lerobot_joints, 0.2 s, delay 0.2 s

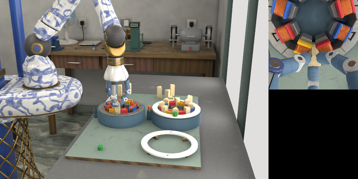R joints -12 34 -56 118 41 49 -26, 393 -212 104, 1 3 -100, 74 -68 -1, 10, tips 0 -12 146, 12 7 146, -11 6 146. Torso joints 524. Base. Camera 421 -1359 528, 3 95 -31, 100 -4 -1
{"j1.pos": -11.6, "j2.pos": 34.5, "j3.pos": -56.0, "j4.pos": 118.0, "j5.pos": 40.6, "j6.pos": 49.4, "j7.pos": -25.9, "grip.pos": 7, "thumb_x.pos": 0.0, "thumb_y.pos": -12.1, "thumb_z.pos": 146.2, "index_x.pos": 12.3, "index_y.pos": 7.1, "index_z.pos": 145.9, "middle_x.pos": -11.4, "middle_y.pos": 6.4, "middle_z.pos": 146.1, "t1.pos": 523.7, "forward.pos": 0.0, "left.pos": 0.0, "turn_left.pos": 0.0}

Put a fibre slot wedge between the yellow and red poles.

{"j1.pos": -10.4, "j2.pos": 36.0, "j3.pos": -54.0, "j4.pos": 118.3, "j5.pos": 41.9, "j6.pos": 47.5, "j7.pos": -26.6, "grip.pos": 0, "thumb_x.pos": 0.0, "thumb_y.pos": -1.7, "thumb_z.pos": 141.0, "index_x.pos": 0.4, "index_y.pos": -0.7, "index_z.pos": 139.1, "middle_x.pos": -0.1, "middle_y.pos": -0.5, "middle_z.pos": 139.9, "t1.pos": 524.4, "forward.pos": 0.1, "left.pos": 0.0, "turn_left.pos": 0.0}
